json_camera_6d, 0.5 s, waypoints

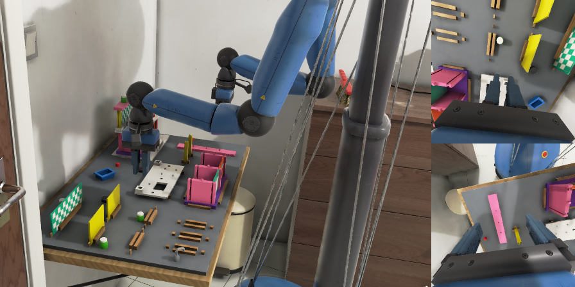R 26 -83 1744, -7 91 40, -20 38 -90, 94. L -214 75 1400, -6 91 41, -98 -13 14, 18. Base. Camera 1536, 7 -91 -40
{"right": {"position": [0.026, -0.083, 1.744], "rotation": [0.978, 0.140, -0.152, -0.195, 0.381, -0.904], "gripper": 0.094}, "left": {"position": [-0.214, 0.075, 1.400], "rotation": [-0.181, 0.393, -0.902, -0.982, -0.128, 0.141], "gripper": 0.018}, "base": [0.000, 0.000, 0.000]}

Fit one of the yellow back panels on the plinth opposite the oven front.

{"right": {"position": [0.026, -0.083, 1.744], "rotation": [0.978, 0.140, -0.152, -0.195, 0.381, -0.904], "gripper": 0.094}, "left": {"position": [-0.284, 0.110, 1.364], "rotation": [-0.178, 0.385, -0.906, -0.982, -0.133, 0.136], "gripper": 0.018}, "base": [0.000, 0.000, 0.000]}
